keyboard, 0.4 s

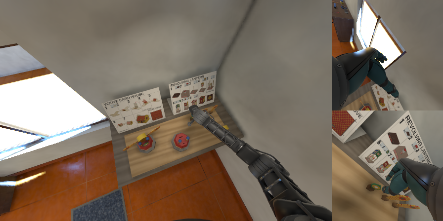R 215 792 370, 28 96 9, -33 0 94, 12, tips 15 28 124, 15 66 126, 7 44 74, -10 40 66. L -378 148 129, 22 54 81, 95 -31 -6, 96, tips 15 12 123, 21 -106 124, 4 -106 125, -13 -107 122. Base. Head -9 63. Camera 928, 0 89 45, 100 0 0

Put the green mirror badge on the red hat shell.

R> d4 f17 w1
